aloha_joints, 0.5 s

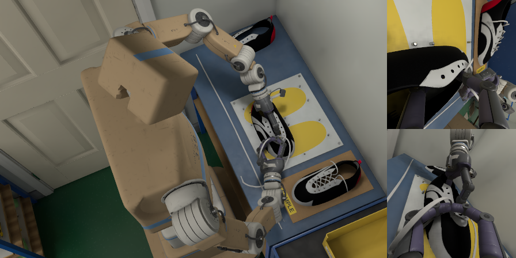R joints 20 11 -61 47 -10 42 74, 383 22 63, 41 91 -5, 79 -33 52, 0, tips 0 -7 131, 0 4 131. L joints 60 22 -105 67 -22 14 -136, 412 47 44, 7 -70 -71, -2 -72 70, 20, tips 0 18 146, 0 -18 146. Torso joints 620. Base. Camera 51 -580 1660, 5 43 -90, 92 -37 -12
[1.052, 0.384, -1.828, 1.174, -0.378, 0.242, -2.380, 0.16, 0.000, 0.018, 0.146, 0.000, -0.018, 0.146, 0.354, 0.191, -1.057, 0.824, -0.180, 0.731, 1.290, 0.00, 0.000, -0.007, 0.131, 0.000, 0.004, 0.131, 0.620, 0.000, 0.000, 0.000]

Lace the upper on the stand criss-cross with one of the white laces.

[1.065, 0.323, -1.832, 1.059, -0.444, 0.351, -2.333, 0.16, 0.000, 0.018, 0.146, 0.000, -0.019, 0.147, 0.355, 0.190, -1.057, 0.822, -0.180, 0.733, 1.290, 0.00, 0.000, -0.002, 0.127, 0.000, -0.005, 0.125, 0.620, 0.000, 0.000, 0.000]
